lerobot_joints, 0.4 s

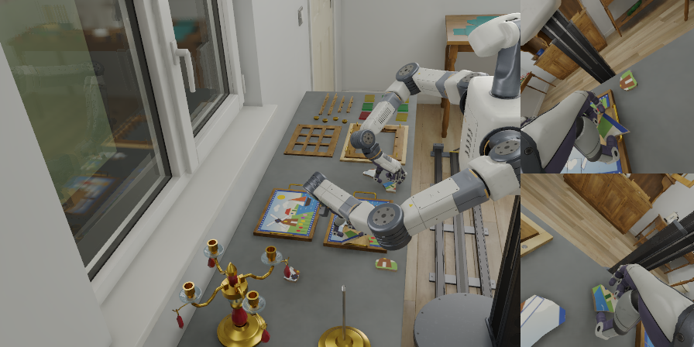R joints 69 61 -102 108 100 -87 -129, 319 -302 19, 0 0 -100, -99 10 0, 37, tips 15 11 113, 15 83 114, 7 44 74, -10 40 66, -21 39 60. L joints 64 17 -79 72 97 -105 -121, 469 70 52, 1 0 -100, 100 6 1, 30, tips 16 -16 108, 16 -78 109, 6 -45 63, -10 -42 56, -22 -41 51. Torso joints 665. Base. Camera 473 1370 1126, 17 -83 -53, -98 -15 -9
{"right_j1.pos": 69.0, "right_j2.pos": 61.4, "right_j3.pos": -102.2, "right_j4.pos": 108.3, "right_j5.pos": 100.2, "right_j6.pos": -86.7, "right_j7.pos": -129.3, "right_grip.pos": 39, "right_thumb_x.pos": 15.3, "right_thumb_y.pos": 10.9, "right_thumb_z.pos": 113.3, "right_index_x.pos": 15.2, "right_index_y.pos": 82.6, "right_index_z.pos": 114.2, "right_middle_x.pos": 6.5, "right_middle_y.pos": 43.7, "right_middle_z.pos": 74.2, "right_ring_x.pos": -10.2, "right_ring_y.pos": 40.1, "right_ring_z.pos": 65.9, "right_little_x.pos": -21.4, "right_little_y.pos": 38.8, "right_little_z.pos": 59.7, "left_j1.pos": 64.1, "left_j2.pos": 17.1, "left_j3.pos": -79.3, "left_j4.pos": 71.9, "left_j5.pos": 96.9, "left_j6.pos": -104.6, "left_j7.pos": -120.7, "left_grip.pos": 32, "left_thumb_x.pos": 15.6, "left_thumb_y.pos": -16.2, "left_thumb_z.pos": 108.0, "left_index_x.pos": 16.3, "left_index_y.pos": -78.1, "left_index_z.pos": 108.6, "left_middle_x.pos": 6.3, "left_middle_y.pos": -45.1, "left_middle_z.pos": 62.6, "left_ring_x.pos": -10.0, "left_ring_y.pos": -42.2, "left_ring_z.pos": 56.2, "left_little_x.pos": -21.6, "left_little_y.pos": -41.4, "left_little_z.pos": 51.1, "t1.pos": 664.8, "forward.pos": 0.0, "left.pos": 0.0, "turn_left.pos": 0.0}

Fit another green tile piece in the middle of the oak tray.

{"right_j1.pos": 68.7, "right_j2.pos": 61.0, "right_j3.pos": -102.4, "right_j4.pos": 108.0, "right_j5.pos": 99.9, "right_j6.pos": -86.3, "right_j7.pos": -129.3, "right_grip.pos": 39, "right_thumb_x.pos": 15.2, "right_thumb_y.pos": 10.8, "right_thumb_z.pos": 113.3, "right_index_x.pos": 15.2, "right_index_y.pos": 82.6, "right_index_z.pos": 114.2, "right_middle_x.pos": 6.5, "right_middle_y.pos": 43.7, "right_middle_z.pos": 74.3, "right_ring_x.pos": -10.3, "right_ring_y.pos": 40.1, "right_ring_z.pos": 65.9, "right_little_x.pos": -20.6, "right_little_y.pos": 39.0, "right_little_z.pos": 59.2, "left_j1.pos": 73.5, "left_j2.pos": 7.7, "left_j3.pos": -97.8, "left_j4.pos": 73.8, "left_j5.pos": 98.6, "left_j6.pos": -106.2, "left_j7.pos": -143.0, "left_grip.pos": 16, "left_thumb_x.pos": 16.8, "left_thumb_y.pos": -27.8, "left_thumb_z.pos": 104.8, "left_index_x.pos": 17.9, "left_index_y.pos": -66.1, "left_index_z.pos": 104.6, "left_middle_x.pos": 6.3, "left_middle_y.pos": -45.2, "left_middle_z.pos": 62.6, "left_ring_x.pos": -10.4, "left_ring_y.pos": -41.7, "left_ring_z.pos": 56.7, "left_little_x.pos": -21.2, "left_little_y.pos": -41.4, "left_little_z.pos": 51.1, "t1.pos": 664.9, "forward.pos": 0.0, "left.pos": -0.1, "turn_left.pos": 0.0}
